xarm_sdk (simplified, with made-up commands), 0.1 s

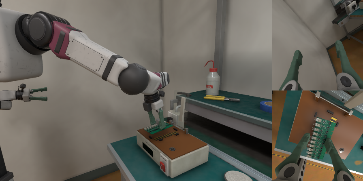R 346 -473 142, 16 -14 -98, -60 -80 2, 47. L 466 305 233, 72 -69 -11, -67 -63 -40, 100. Camera -342 -609 458, 93 31 -22, 31 -95 -5
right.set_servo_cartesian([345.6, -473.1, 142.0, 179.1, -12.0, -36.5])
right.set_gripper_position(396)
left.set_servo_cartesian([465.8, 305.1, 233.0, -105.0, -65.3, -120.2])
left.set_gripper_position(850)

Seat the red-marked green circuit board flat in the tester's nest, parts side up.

right.set_servo_cartesian([356.8, -485.3, 138.8, 179.1, -12.0, -44.0])
right.set_gripper_position(371)
left.set_servo_cartesian([465.9, 305.1, 232.9, -105.0, -65.4, -120.3])
